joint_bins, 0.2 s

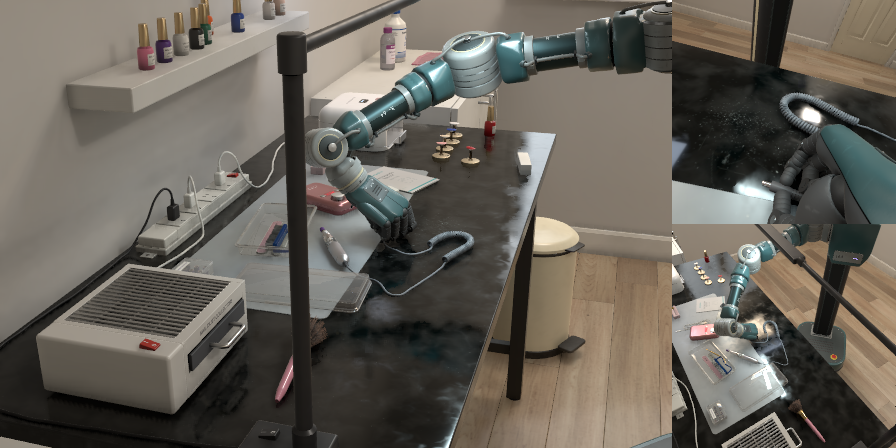R joints 76 48 -100 50 -66 103 64, 471 -390 -2, -28 -26 -92, -56 82 -6, 0, tips 18 35 106, 19 54 108, 6 44 67, -10 40 59, -21 39 54. Torso joints 610. Camera 1223 893 628, -41 -83 -38, -89 45 -1

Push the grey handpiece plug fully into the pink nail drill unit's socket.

129 128 128 130 127 129 126 1 129 135 124 130 121 123 128 129 127 128 128 128 128 129 128 128
